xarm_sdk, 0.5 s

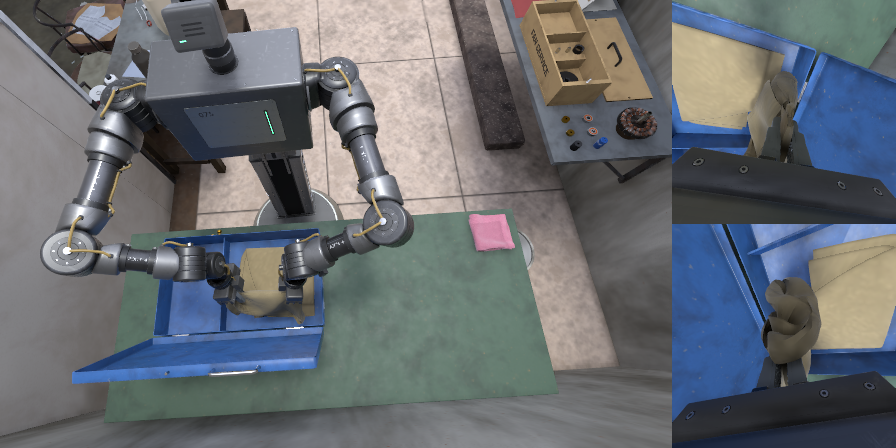R 507 -103 250, 29 16 -94, -96 9 -28, 9. L 524 58 251, 26 -22 -94, 97 1 26, 9. Base. Camera 684 213 1333, -34 1 -94, 10 99 -3
right.set_servo_cartesian([507.3, -102.5, 250.2, -163.6, 10.5, -92.6])
right.set_gripper_position(72)
left.set_servo_cartesian([524.3, 57.8, 250.8, 164.5, 12.3, 87.2])
left.set_gripper_position(72)
base.move(0.0, 0.0, 0.0)

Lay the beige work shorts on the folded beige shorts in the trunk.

right.set_servo_cartesian([485.8, -100.4, 186.2, -163.5, 10.4, -92.4])
right.set_gripper_position(46)
left.set_servo_cartesian([503.7, 60.0, 186.2, 164.6, 12.3, 87.0])
left.set_gripper_position(48)
